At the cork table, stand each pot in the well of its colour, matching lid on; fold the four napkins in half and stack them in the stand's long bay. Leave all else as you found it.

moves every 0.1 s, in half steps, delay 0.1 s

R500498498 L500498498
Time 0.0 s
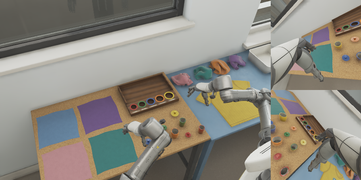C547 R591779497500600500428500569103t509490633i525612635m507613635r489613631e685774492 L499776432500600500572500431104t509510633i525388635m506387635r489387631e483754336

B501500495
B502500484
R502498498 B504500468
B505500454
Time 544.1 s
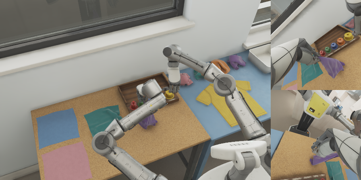C547 R556765504500600501499501400000t518547633i526557636m506553634r489555632e608717465 L512765487500600499537500407000t518451634i527442637m505455632r489449631e463747403

Lt504467482
Lt504467482
Lt504467482
Lt504467482
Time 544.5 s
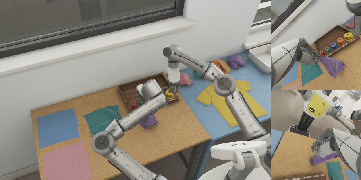C547 R556765504500600501499501400000t518547633i526557636m506553634r489555632e608717465 L511765486500600500537500407000t518451634i527442637m505455632r489449631e463747403

R504500494 Lt504467482
Lt504467482
Lt504467482
Lt504467482
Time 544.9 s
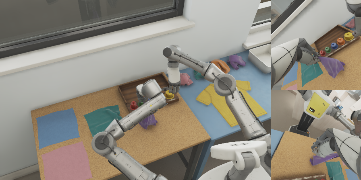C547 R556766504500600501499501400000t518547633i526557636m506553634r489555632e608716465 L511765486500600500537500407000t518451634i527442637m505455632r489449631e463747402

Lt504467482
Lt504467482
Lt504467482
Lt504467482
Rt500501500 Lt504467482
Lt504467482
Lt504467482
Lt504467482
R502498496 Lt504467482
Lt504467482
R504500496500502500500t500498500i500501500m501504501r500503500 Lt504467482
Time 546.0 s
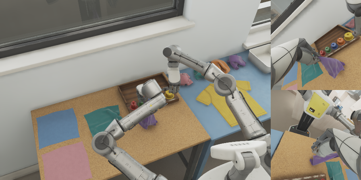C547 R556766504500600501499501400000t518547633i526557636m506553634r489555632e608717465 L511765486500600500537500407000t518451634i527442637m505455632r489449631e463747402

R506500498500506500500t498488501i501510501m501510501r500509500 L502496498t504467482
R506502498498512500500t497480501i500517500m500515501r500513500e508516510 L502494498t504467482
R506504498498518498500t497481500i500519500m500517500r500516500 L502494498t504467482
R508506500498526498500i499511499m500513500r500513500e526516517 L502494500t504467482
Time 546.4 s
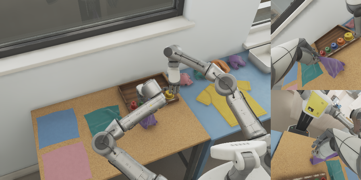C547 R556766504500600500494500400012t516536634i527566637m507563635r489564631e610717466 L511765486500600500537500407000t518451634i527442637m505455632r489449631e463747402

R510506500498532498500t499496500e541514523 L502492498t504467482
R510508500496536498500e543516523 L504490498t504467482
R510506500496538496500e545520523 L504488498t504467482
R510508500496538496500t500501500i499499500e549524523 L502490498t504467482
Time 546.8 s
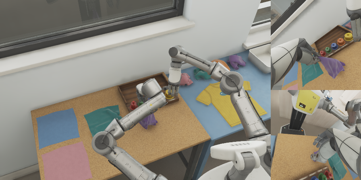C547 R557768504502600498472499404035t514525634i526576636m507576635r489576632e619718470 L511764486500600500537500407000t518451634i527442637m505455632r489449631e463746403

R510508502496538498500e551526523 L502490498t504467482
R510508502496538498500e551528521 L502490498t504467482
R510508502496538498500e550526517 L502490498t504467482
R510508500496538498500e548528517 L502490498t504467482
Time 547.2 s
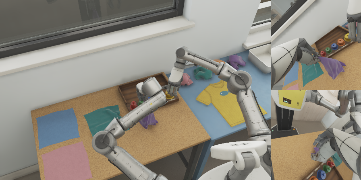C547 R559770505505600494446498416034t514525634i525576636m507576635r489577632e631722474 L511762486500600500537500407000t518451634i527442637m505455632r489449631e463745403

R508508500496540498500e548524513 L500488498t504467482
R508508502496540496500e542512505 L500488498t504467482
R510508502498538496500 L502490498t504467482
R510508500498538496500 L502490498t504467482
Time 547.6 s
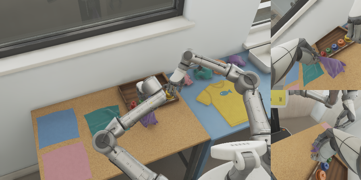C547 R560772505505599490423497436033t514526634i525576636m507576635r489577632e643725476 L511760486500600500537500407000t518451634i527442637m505455632r489449631e464744403

R508508500496538498500 L502490498t504467482
R508508502496538498500 L500490498t504467482
R508508502496538498500e530486493 L500490498t504467482
R508508500496538498500 L500490498t504467482
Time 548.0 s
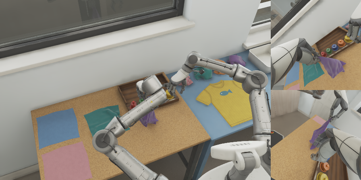C547 R562774506505599485408499461033t514526634i525575636m507576635r489577632e652724476 L511758487500600500537500407000t518451634i527442637m505455632r489449631e464743403

R506508498494536500500 L502490496502500500500t504467482
R506510498490536504500 L502490498t504467482
R504510496486536506500 L500490498t504467482
R502512494484536508500 L502490498t504467482
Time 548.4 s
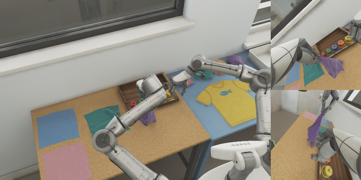C547 R563776506500598479401497488033t514526634i525575636m507576635r489577632e659721474 L511756486500600500537500407000t518451634i527442637m505455632r489449631e464742403

R502510492486534510500e536516499 L502490498t504467482
R502510492486534508500 L500490498t504467482
R502512494486534508500 L500490498t504467482
R502512492486534508500 L500490496t504467482
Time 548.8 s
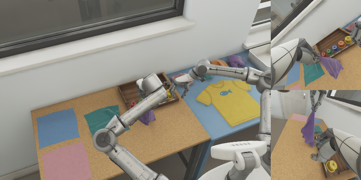C547 R562779504488594470401492515033t514526634i525575636m507576635r489577632e667722472 L512755487500600500537500407000t518451634i527442637m505455632r489449631e465741403

R502512492484536508500 L500490496t504467482
R502512492484536508500 L500490498t504467482
R502510492486534508500e510476486 L500490498t504467482
R502512492486534508500e502468484 L500490498t504467482
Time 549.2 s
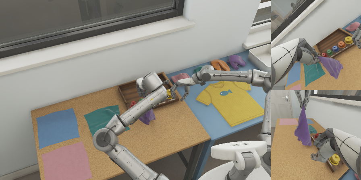C547 R562782503473589464410489542033t514526634i525575636m507576635r489577632e673719470 L512753487500600500537500407000t518450634i527442637m505455632r489449631e465740403

R500512490486536508500e494460482 L500488496t504468482
R500512490486534508500e482452480 L500490498t504468482
R500512490486534508500e467444479 L500490498t504467482
R500514490486536508500 L500490498t504468482
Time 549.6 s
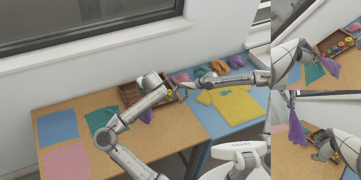C547 R562784502458583463424490565033t514526634i525575636m507576635r489577632e672710465 L511751487500600500537500407000t518450634i527442637m505455632r489449631e465739404

R500512488484536506500 L500490496t504468482
R500512490486534506500 L500490496t504468482
R500512490486532506500 L500490498t504468482
R502510492488528504500 L502492498t504468482
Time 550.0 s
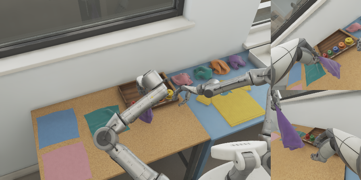C547 R561787500443576468445494583033t514526634i525575636m507576635r489577632e662697459 L511749486500600500537500407000t518450634i527442637m505455632r489449631e466738404

R502508492490522504500 L502494498t504468482
R500506494494516502500 L500494498t504468482
R500504494496512500500 Lt504468482
R500500496498506500500 Lt504468482
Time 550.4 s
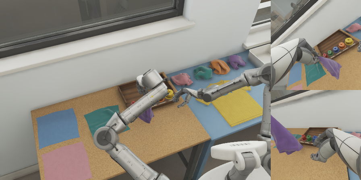C547 R561789500435571473460499592033t514526634i525575636m507576635r489577632e654692456 L511748487500600500537500407000t518450634i527442637m505455632r489449631e466737404

Lt504468482
Lt504468482
Lt504468482
Lt504468482
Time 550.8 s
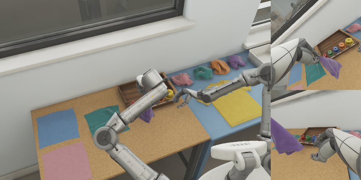C547 R561789499434571474463500593033t514526634i525575636m507576635r489577632e652691455 L511748487500600500537500407000t518450634i527442637m505455632r489449631e466737404

Lt504468482
R498498498 Lt504468482
R496498498 Lt504468482
Lt504468482
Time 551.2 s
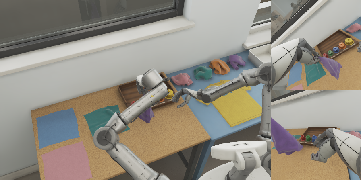C547 R560789499434571474463500593033t514526634i525575636m507576635r489577632e652691455 L511748487500600500537500407000t518450634i527442637m505455632r489449631e466737404

Lt504468482
Lt504468482
Lt504468482
Lt504468482
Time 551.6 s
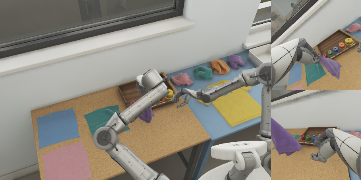C547 R560789499434571474463500593033t514526634i525575636m507576635r489577632e652691456 L511748487500600500537500407000t518450634i527442637m505455632r489449631e466737404

Lt504468482
Lt504468482
L502498498500502500500t504468482
L502498498500504500500t504468482
L502498496500508500500t504468482
L504498496500514500500t504468482
L504498494500520500500t504468482
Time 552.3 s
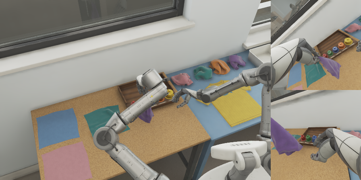C547 R560789499434571474463500593033t514526634i525575636m507576635r489577632e652691456 L512748486500600500534500406000t518450634i527442637m505455632r489449631e466738404

L504498494500526500500t504468482
L504498494500532498500t504468482
L506496494502534498500t504468483
L506498494502536500500t504469483
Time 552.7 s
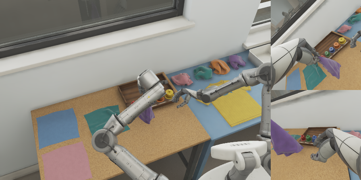C547 R560789499434571474463500593033t514526634i525575636m507576635r489577632e652691456 L512748486500600500515500401000t519450633i527442637m505456632r489449631e464740402

L506498494500536500500t504469483
L506498494500536500500t504469483
L508498494500536500500t504469483
L508498492500536498500t504469483
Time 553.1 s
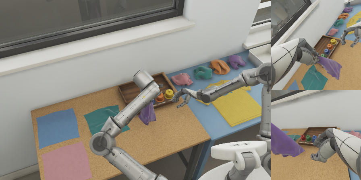C547 R560789499434571474463500593033t514526634i525575636m507576635r489577632e652691456 L513748485500600500488500401000t519449633i527442637m505456631r489449631e462742400

L506498492500536498500t504469483
L506498494500536500500t504469483
L506498494500536500500t504470483
L506498494500536500500t504470483
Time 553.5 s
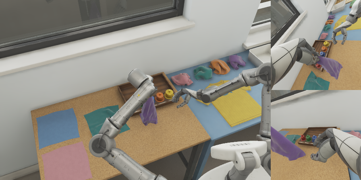C547 R560789499434571474463500593033t514526634i525575636m507576635r489577632e652691456 L515748484500600501459500409000t519448633i527442637m505457631r489449631e461745400

L506498494500536500500t504470483
L508498494500536500500t504470483m500502499
L508498494500536500500t503470483
L508498494500536500500t503470483
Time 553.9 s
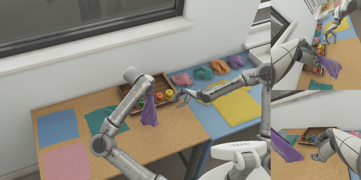C547 R560789499434571474463500593033t514526634i525575636m507576635r489577632e652691456 L516748483500600501438501421000t519448633i528442637m505457631r489449631e462746401

L508498494498536500500t503471484
L506498494498536500500t503471484
L506498494500536500500t503471484
L508498494500536500500t503471484
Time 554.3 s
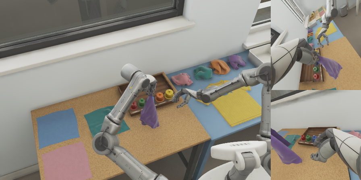C547 R560789499434571474463500593033t514526634i525575636m507576635r489577632e652691456 L517748482500600500419500441000t519447633i528441637m505457631r489449631e465747405

L508496494500534500500t503471484
L506498494500534500500t503471484
L506498494500534500500t503472484
L506498494498532500500t503472484e520492518
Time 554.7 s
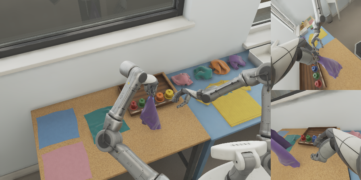C547 R560789499434571474463500593033t514526634i525575636m507576635r489577632e652691456 L518748481500600501406500465000t519447633i528441637m505457631r489449631e468747409

L506498494498526500500t503472484
L504498494500520500500t503472484
L504498496500514500500t503472484e510494508
L502498498500508502500t503472484
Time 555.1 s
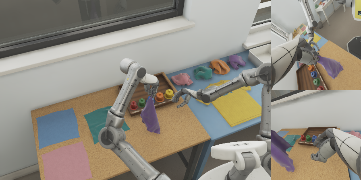C547 R560789499434571474463500593033t514526634i525575636m507576635r489577632e652691455 L519748480501600500401501484000t519447633i528441637m505457631r489449631e471746411

L502498498500504502500t503472484
Lt503472484
Lt503472484
Lt503472484
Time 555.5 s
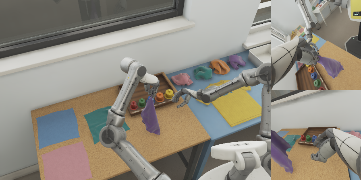C547 R560789499434571474463500593033t514526634i525575636m507576635r489577632e652691455 L519748480500600500401500488000t519447633i528440637m505457631r489449631e472744412

Lt503472484
Lt503472484
Lt503472484
Lt503472484
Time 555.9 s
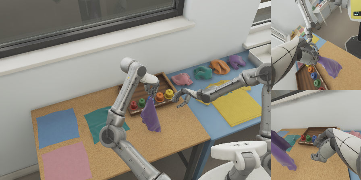C547 R560789499434571474463500593033t514526634i525575636m507576635r489577632e652691455 L519748480500600500401500488000t519447633i528440637m505457631r489449631e472744412

Lt503472484
Lt503472484
Lt503472484
Lt503472484
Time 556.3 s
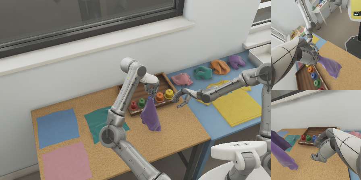C547 R560789499434571474463500593033t514526634i525575636m507576635r489577632e652691455 L519748480500600500401500488000t519447633i528440637m505457631r489449631e472744412

Lt503472484
Lt503472484
Lt503472484
Lt503472484
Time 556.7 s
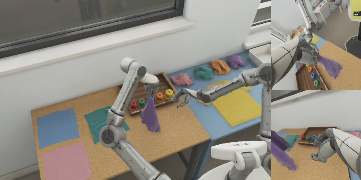C547 R560789499434571474463500593033t514526634i525575636m507576635r489577632e652691455 L519748480500600500401500488000t519447633i528440637m505457631r489449631e472744412

Lt503472484
Lt503472484
Lt503472484
Lt503472484
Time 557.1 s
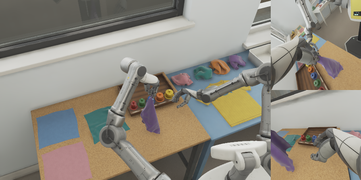C547 R560789499434571474463500593033t514526634i525575636m507576635r489577632e652691455 L519748480500600500401500488000t519447633i528440637m505457631r489449631e472744412

Lt503472484
Lt503472484
Lt503472484
Lt503472484
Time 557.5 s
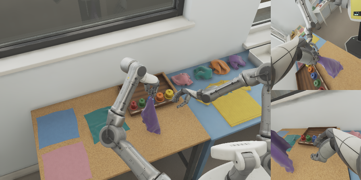C547 R560789499434571474463500593033t514526634i525575636m507576635r489577632e652691455 L519748480500600500401500488000t519447633i528440637m505457631r489449631e472744412

Lt503472484
Lt503472484
Lt503472484
Lt503472484
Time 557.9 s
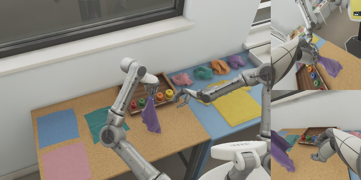C547 R560789499434571474463500593033t514526634i525575636m507576635r489577632e652691455 L519748480500600500401500488000t519447633i528440637m505457631r489449631e472744412

Lt503472484
Lt503472484
Lt503472484
Lt503472484
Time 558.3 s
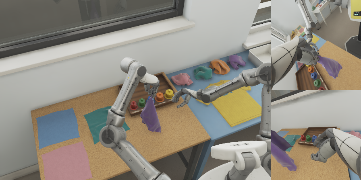C547 R560789499434571474463500593033t514526634i525575636m507576635r489577632e652691455 L519748480500600500401500488000t519447633i528440637m505457631r489449631e472744412

Lt503472484
Lt503472484
Lt503472484
Lt503472484
R498496496 Lt503472484
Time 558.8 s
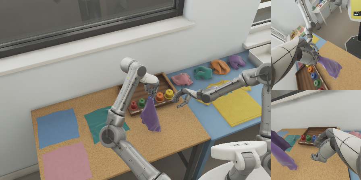C547 R560789499434571474463500593033t514526634i525575636m507576635r489577632e652691455 L519748480500600500401500488000t519447633i528440637m505457631r489449631e472744412

R492496496500498502500 Lt503472484
R486496496500496502500 Lt503472484
R480496496498496502500 Lt503472484
R472494493498494502500e482510510 Lt503472484
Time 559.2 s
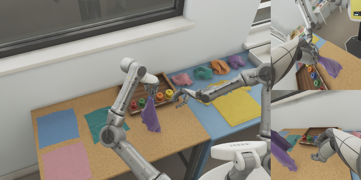C547 R558789499434570472461500592033t514526634i525575636m507576635r489577632e651691456 L519748480500600500401500488000t519447633i528440637m505457631r489449631e472744412

R468494493500492502500e480512512 L500498496t503472484
R464494493500492502500 Lt503472484
R462494493498492502500 Lt503472484
R462494493498490504500 Lt503472484
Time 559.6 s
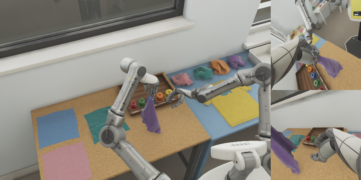C547 R550788498435569468456500590033t514526634i525575636m507576635r489577632e648693458 L519748480500600500401500488000t519447633i528441637m505457631r489449631e472744412

R462492493498490504500 Lt503472484
R462492493500492504500 Lt503472484
R462494493500492504500 Lt503472484
R460494491498490504500 Lt503472484
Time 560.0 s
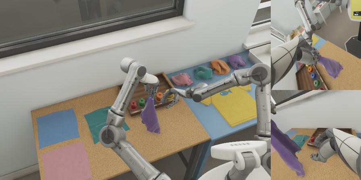C547 R542787496436567463450500586033t514526634i525575636m507576635r489577632e646697461 L519748480500600500401500488000t519447633i528441637m505457631r489449631e472744412

R462494493498490504500 Lt503472484
R464494493498492504500 Lt503472484
R464496491498492502500 L502498498t503472484
R464500489500492502500 Lt503472484
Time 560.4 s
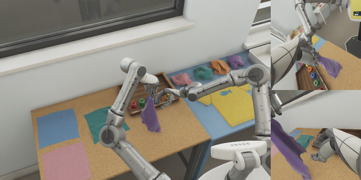C547 R533786495438565457444501583033t514526634i525575636m507576635r489577632e644702465 L519748480500600500401500488000t519447633i528441637m505457631r489449631e472744412

R466504487500494504500 Lt503472484
R470510485 Lt503472484
R474514485 Lt503472484
R476520481500500500500 Lt503472484
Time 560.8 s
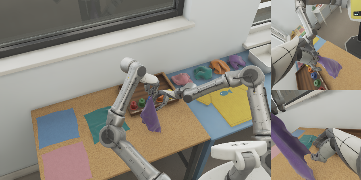C547 R526788492438564454440500580033t514526634i525575636m507576635r489577632e639706467 L519748480500600500401500488000t519447633i528441637m505457631r489449631e472744412

R476522481 Lt503472484
R478524481 Lt503472484
R480522480 Lt503472484
R484518482 Lt503472484
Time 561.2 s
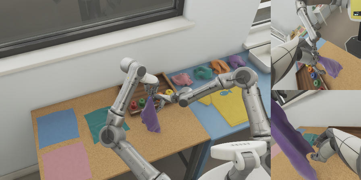C547 R520793489438564454440500580033t514526634i525575636m507576635r489577632e631707466 L519748480500600500401500488000t519447633i528441637m505457631r489449631e472744412

R486512486 Lt503472484
R490508490 Lt503472484
R496506494 Lt503472484
R500502496 Lt503472484
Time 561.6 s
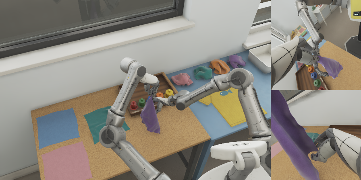C547 R517796486438564454440500580033t514526634i525575636m507576635r489577632e626707466 L519748480500600500401500488000t519447633i528441637m505457631r489449631e472744412

Lt503472484
Lt503472484
Lt503472484
Lt503472484
Lt503472484
Lt503472484
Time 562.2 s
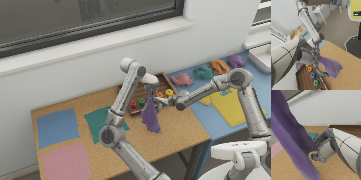C547 R517796486438564454441500580033t514526634i525575636m507576635r489577632e625707466 L519748480500600500401500488000t519447633i528441637m505457631r489449631e472744412

Lt503472484
R504498498 Lt503472484
Lt503472484
R502498498 Lt503472484
Lt503472484
Rt500503500i500496500m500496500r500496500 Lt503472484
R500498498t501504500i500494500m500495500r500495500 Lt503472484
R498496498t501504500i500494500m500495500r500494500 Lt503472484
